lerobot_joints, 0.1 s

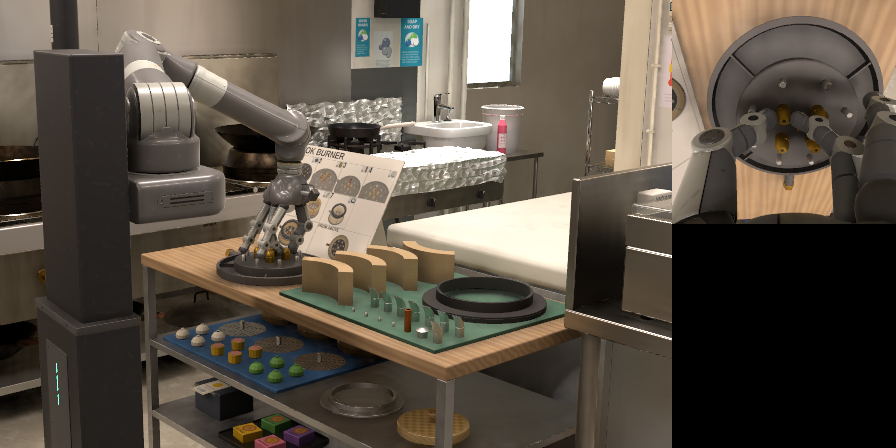R joints -77 74 -65 106 57 77 131, 503 259 71, -6 -1 -100, -99 -10 6, 15, tips 0 -21 175, 30 99 175, 0 17 177, -30 105 173. Torso joints 888. Camera -743 -1751 632, 56 80 -21, 82 -57 1
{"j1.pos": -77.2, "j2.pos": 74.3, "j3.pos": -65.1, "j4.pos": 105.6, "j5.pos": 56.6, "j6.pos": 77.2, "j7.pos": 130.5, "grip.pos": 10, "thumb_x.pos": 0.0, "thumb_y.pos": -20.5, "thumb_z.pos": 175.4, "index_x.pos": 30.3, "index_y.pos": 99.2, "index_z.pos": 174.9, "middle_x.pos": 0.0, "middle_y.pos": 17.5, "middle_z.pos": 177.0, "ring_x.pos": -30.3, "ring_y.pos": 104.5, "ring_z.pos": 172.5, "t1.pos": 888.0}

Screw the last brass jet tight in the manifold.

{"j1.pos": -77.1, "j2.pos": 74.7, "j3.pos": -65.4, "j4.pos": 105.6, "j5.pos": 57.1, "j6.pos": 78.3, "j7.pos": 134.5, "grip.pos": 13, "thumb_x.pos": 0.0, "thumb_y.pos": -23.5, "thumb_z.pos": 175.4, "index_x.pos": 30.3, "index_y.pos": 99.0, "index_z.pos": 175.1, "middle_x.pos": 0.0, "middle_y.pos": 20.5, "middle_z.pos": 177.0, "ring_x.pos": -30.3, "ring_y.pos": 104.2, "ring_z.pos": 173.3, "t1.pos": 887.8}
